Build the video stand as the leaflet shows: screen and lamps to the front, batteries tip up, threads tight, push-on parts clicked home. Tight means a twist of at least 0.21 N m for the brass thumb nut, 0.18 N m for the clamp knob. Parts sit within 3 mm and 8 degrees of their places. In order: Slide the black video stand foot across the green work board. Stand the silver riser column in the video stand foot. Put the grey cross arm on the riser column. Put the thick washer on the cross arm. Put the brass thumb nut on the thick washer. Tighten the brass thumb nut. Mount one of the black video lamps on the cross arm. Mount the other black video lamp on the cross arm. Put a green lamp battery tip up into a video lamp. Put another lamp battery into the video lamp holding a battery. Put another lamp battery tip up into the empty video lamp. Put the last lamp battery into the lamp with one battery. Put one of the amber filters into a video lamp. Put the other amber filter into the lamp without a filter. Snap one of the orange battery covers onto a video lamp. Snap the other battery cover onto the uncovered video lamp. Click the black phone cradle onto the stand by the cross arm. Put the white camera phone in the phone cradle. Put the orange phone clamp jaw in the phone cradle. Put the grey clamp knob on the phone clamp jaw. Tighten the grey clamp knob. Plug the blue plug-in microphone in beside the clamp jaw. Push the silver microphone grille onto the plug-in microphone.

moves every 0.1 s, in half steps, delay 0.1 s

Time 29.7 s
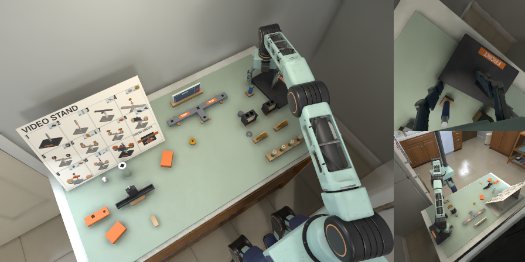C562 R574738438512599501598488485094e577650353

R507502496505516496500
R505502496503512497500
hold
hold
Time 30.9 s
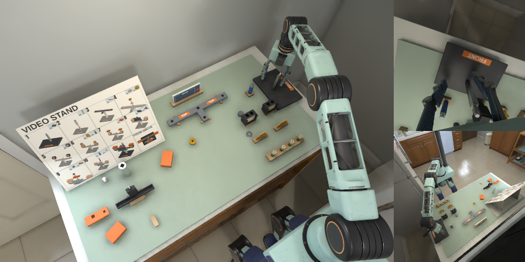C562 R585728436497600498586502450064e588639351

R507482475497560499500
R499488475497558499486
R495496485499546498500
R496500493499530498500
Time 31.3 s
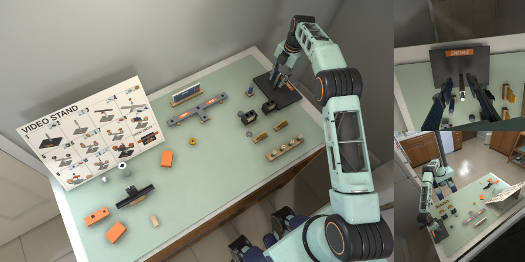C562 R587725431497600498561501420037e587631348

R495500497500514500500
R497500499500504500464
hold
hold
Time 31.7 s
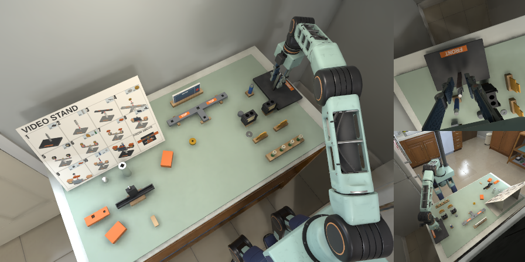C562 R586725430497600499548500413030e585629348

hold
R499500503500500500500
hold
hold
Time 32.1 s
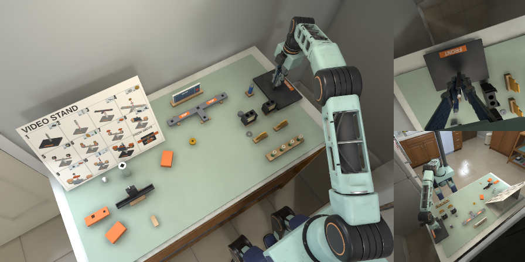C562 R586725430497600498549500413011e585629348

hold
R503500497
R509500487500502500500
R514500477
R520500464497504499500
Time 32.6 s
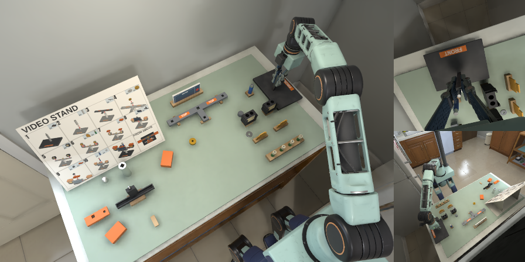C562 R586725430497600499548501412011e585627347

R526500456
R525500459496504499500
R521500466496504499500
R518500471
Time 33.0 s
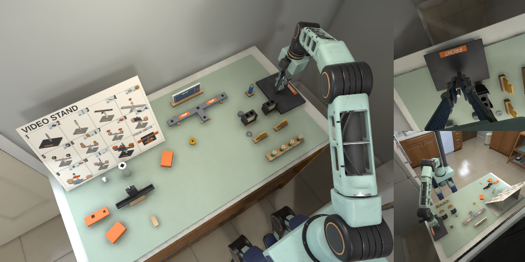C562 R589725424497600500547502412011e586621343

hold
hold
hold
R512500484
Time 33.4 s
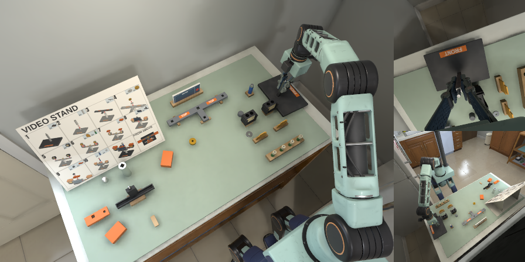C562 R591725421497600500546501411011e586618342

R516500476497498499500
R525500465496496499500
R529500460496494499500
R531500457
